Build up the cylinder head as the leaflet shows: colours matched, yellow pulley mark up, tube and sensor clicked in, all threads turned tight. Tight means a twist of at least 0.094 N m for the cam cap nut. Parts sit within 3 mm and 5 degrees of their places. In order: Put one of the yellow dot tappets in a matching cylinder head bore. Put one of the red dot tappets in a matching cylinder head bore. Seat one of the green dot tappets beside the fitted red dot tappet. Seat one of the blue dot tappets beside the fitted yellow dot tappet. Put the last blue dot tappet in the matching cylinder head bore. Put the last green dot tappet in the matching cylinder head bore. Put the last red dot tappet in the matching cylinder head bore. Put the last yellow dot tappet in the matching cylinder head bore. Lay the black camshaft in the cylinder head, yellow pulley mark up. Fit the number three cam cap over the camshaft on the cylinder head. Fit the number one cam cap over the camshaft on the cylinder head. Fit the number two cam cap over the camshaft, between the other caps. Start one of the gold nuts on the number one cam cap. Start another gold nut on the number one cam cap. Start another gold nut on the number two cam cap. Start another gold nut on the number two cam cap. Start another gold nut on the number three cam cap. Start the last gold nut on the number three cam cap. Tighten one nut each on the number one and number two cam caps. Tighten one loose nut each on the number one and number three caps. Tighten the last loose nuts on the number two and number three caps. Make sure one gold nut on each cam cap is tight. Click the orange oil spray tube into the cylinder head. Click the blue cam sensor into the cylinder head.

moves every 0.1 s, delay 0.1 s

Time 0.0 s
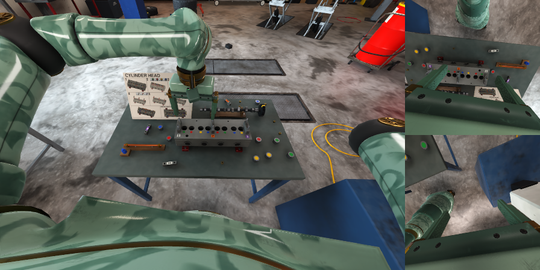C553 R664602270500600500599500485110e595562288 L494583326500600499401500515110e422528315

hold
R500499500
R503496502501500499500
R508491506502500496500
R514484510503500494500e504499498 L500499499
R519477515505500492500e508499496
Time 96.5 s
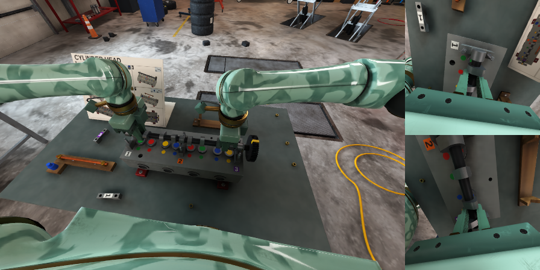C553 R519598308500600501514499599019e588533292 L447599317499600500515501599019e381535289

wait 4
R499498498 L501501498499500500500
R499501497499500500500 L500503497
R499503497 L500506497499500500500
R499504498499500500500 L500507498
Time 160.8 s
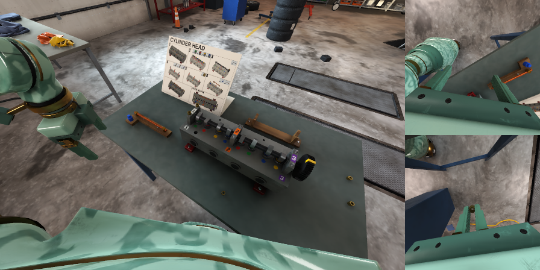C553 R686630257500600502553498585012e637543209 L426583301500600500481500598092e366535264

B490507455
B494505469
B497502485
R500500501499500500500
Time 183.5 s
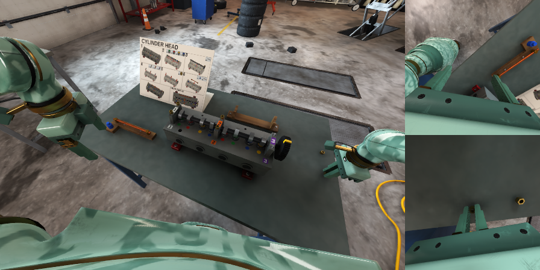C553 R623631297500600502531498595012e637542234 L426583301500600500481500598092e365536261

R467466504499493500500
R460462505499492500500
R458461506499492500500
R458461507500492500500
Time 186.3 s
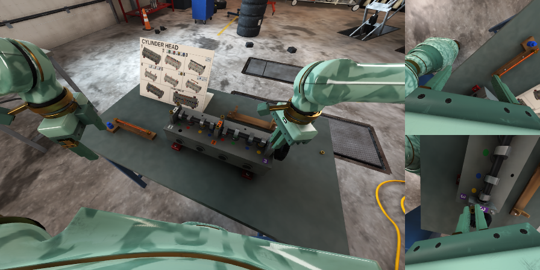C553 R558593307500600502488498599012e618523270 L426584301500600500481500598092e366536261

R500504500
R501503500500504500500
R501503500500523500500
R501503500500545500500
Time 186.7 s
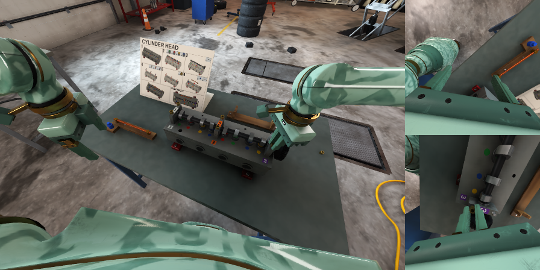C553 R558595307500600502489498599012e618523270 L426584301500600500481500598092e366536261

R501503500500556500500
R501503500500558500500
R501503500500559500500
R501503500500558500500
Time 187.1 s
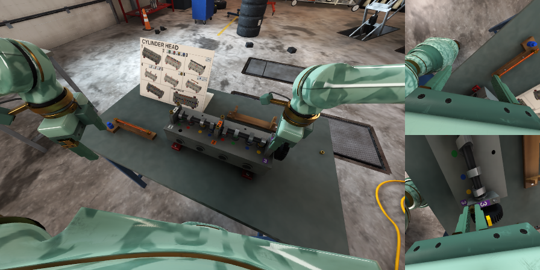C553 R558595306500600502557499582012e617519270 L426584301500600500481500598092e366536261

R501503500500559500500
R501503501500558500500e490481501
R501503501500559500500e494490501
R501503501500555500500
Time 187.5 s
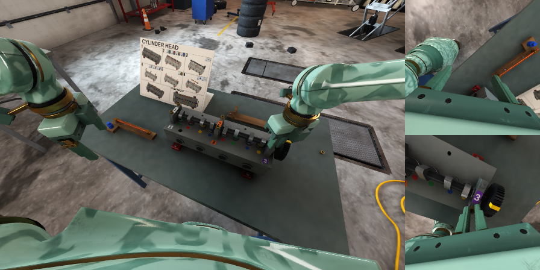C553 R558595306500600502599500514012e614512270 L426584301500600500481500598092e366536261

R502503501500536500500
hold
hold
hold
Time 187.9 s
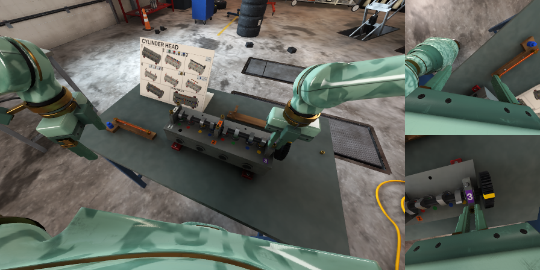C553 R558595306500600502593501462012e613509270 L426583301500600500481500598092e366536261

R501500501
R501497500
R501496500
hold
hold
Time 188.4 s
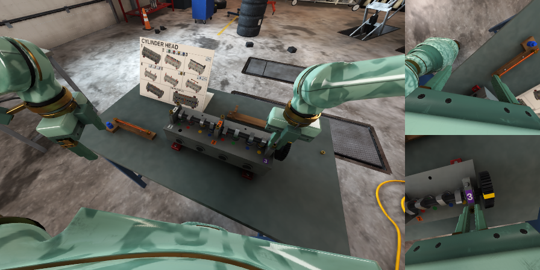C553 R558594306500600501592501462012e612509269 L426583300500600500481500598092e366536261

R501496501500500500514
hold
R501497500
hold
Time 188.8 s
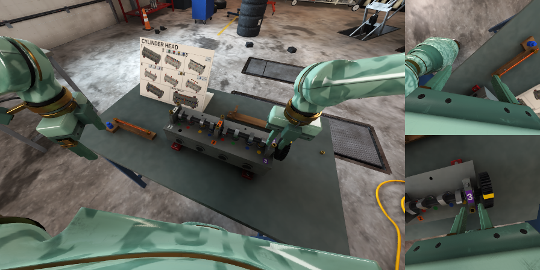C553 R558594306500600502592501462026e612509269 L426583301500600500481500598092e365536261

R501496500
R502489500
R512485502500494500500
R527485505500484500500
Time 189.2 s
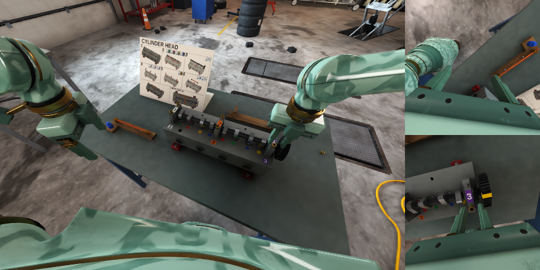C553 R559591306500600501593501463026e613508268 L426583301500600500481500598092e366536261

R540489508500475500500
R548495509500470500500
R549503510500469500500
R547512510500471499500
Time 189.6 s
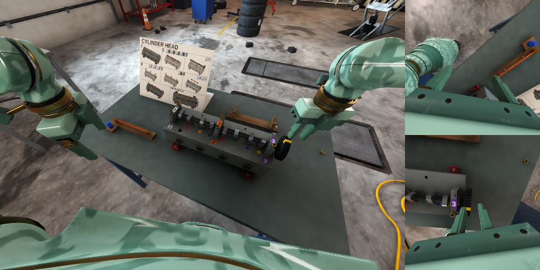C553 R576587310499600502600501498026e622512259 L426583301500600500481500598092e365536261

R546521510500472499508
R544528510500473499500
R542532509501474500500
R541532509501475500500
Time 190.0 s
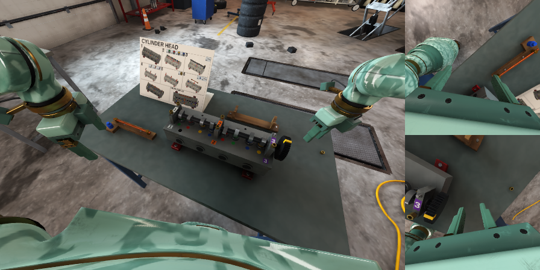C553 R594596314500600501593500537034e629523253 L426583301500600500481500598092e365536261

R541532509501475499500
R541532509501475499500
R541532509501475500500
R542533509501474500500
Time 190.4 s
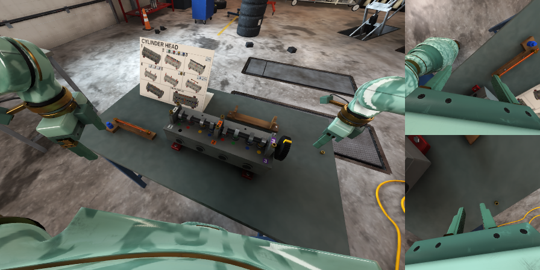C553 R612610318500600501574499567034e631532251 L426583301500600500481500598092e365536261

R540531510501475499500e497515508
R535528509501478499500
R528522507501483499500
R519516505501488500500
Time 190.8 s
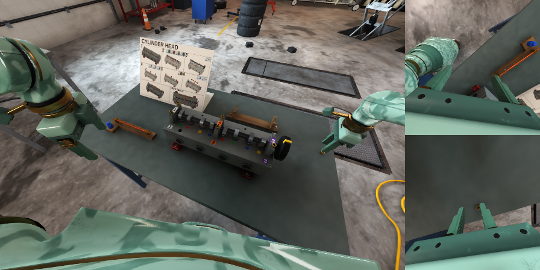C553 R626621321500600501550499587034e630539253 L426583301500600500481500598092e365536261

R510509503501493500500
R504503502
hold
hold
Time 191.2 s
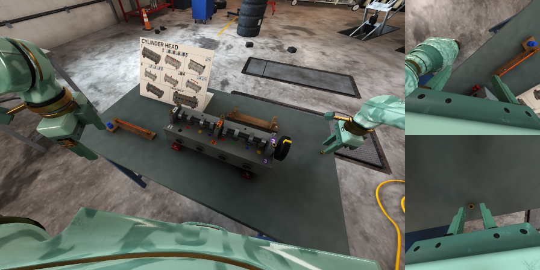C553 R632625322500600501539499592034e629543255 L426583301500600500481500598092e365536261

R499500500
hold
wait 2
R500502499500504500500
R500504499500509500500
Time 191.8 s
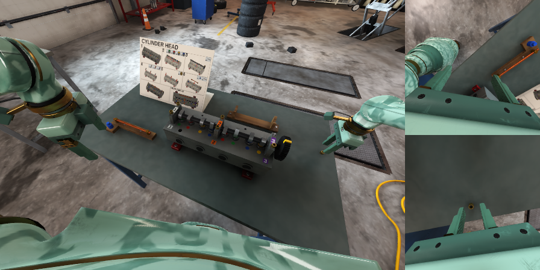C553 R632625322500600502540499592034e629542255 L426583301500600500481500598092e365536261

R501508498500517500500
R501512497500524500500
R501513497500527500500
R501512497500524500500
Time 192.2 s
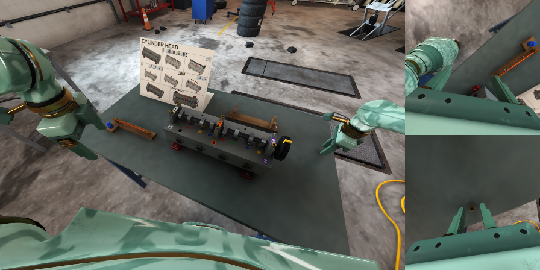C553 R632630321500600502563499577034e629544255 L426583301500600500481500598092e365536261

R501508498500517500500
R501505498500511500500
hold
R500500499500501500466
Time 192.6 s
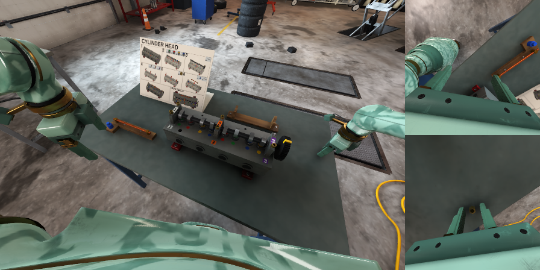C553 R633633321500600502579499562034e629545256 L426583301500600500481500598092e365536261

hold
R500500500500500500500
hold
R499498500
R497493500500499500500e500493501
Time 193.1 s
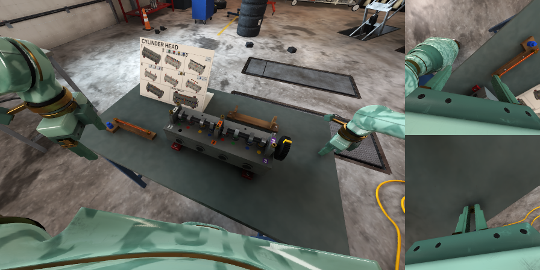C553 R633633321500600501579499561012e629545256 L426583301500600500481500598092e365536261

R494485499500498500500
R482477499500492500500
R470472498500487500500
R463468498500484500500
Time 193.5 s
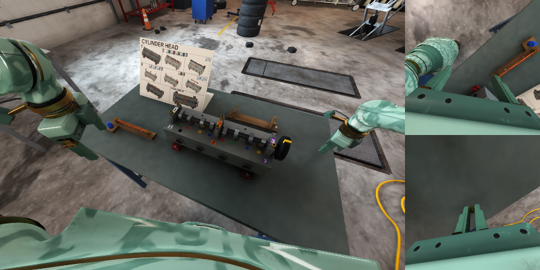C553 R627626321500600502574499567012e630542255 L426584301500600500481500598092e365536261

R460466498499483500500
R459467498499482500500
R458467499500482500500
R459467498500482500500
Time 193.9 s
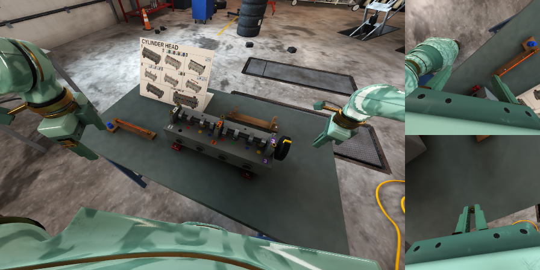C553 R611613320501600502556498583012e630536253 L426584301500600500481500598092e366536261

R459466498499482500500e494482509
R459467498499482500500e491481513
R459467499499482501500
R459467499500482501500
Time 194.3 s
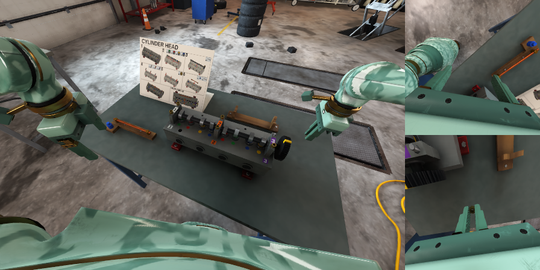C553 R594599319501600502533498594012e628529256 L426584301500600500481500598092e366536261

R459468498500482500500
R456476498500481500500
R452485498499480500500
R456498499499482500500
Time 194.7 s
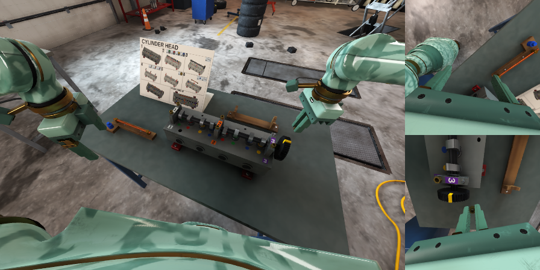C553 R576588319500600502507498600012e623522263 L426584301500600500481500598092e366536261

R463507499500484500500
R478512499500490501500
R492512499
R500508499
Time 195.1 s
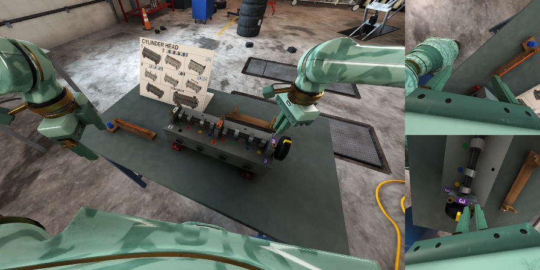C553 R563590319501600501488499599012e616522271 L426584301500600500481500598092e366536261

hold
R500500500
hold
hold
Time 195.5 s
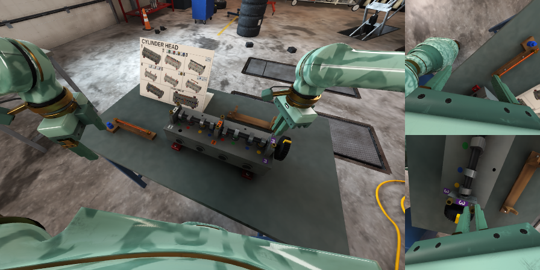C553 R563592319500600501488499599012e616524272 L426584301500600500481500598092e366536261

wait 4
R501502499
R501505499
R501506499
R501506500
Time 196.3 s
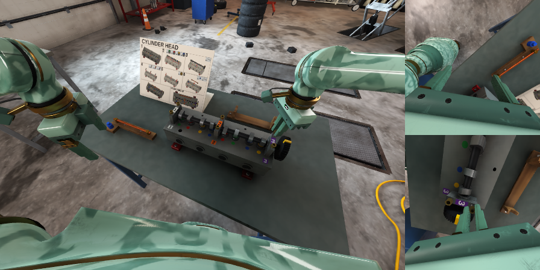C553 R563593319500600501488499599012e617524272 L426584301500600500481500598092e365536261

R500505500
R500504500
hold
R501503500501504500500e499496500
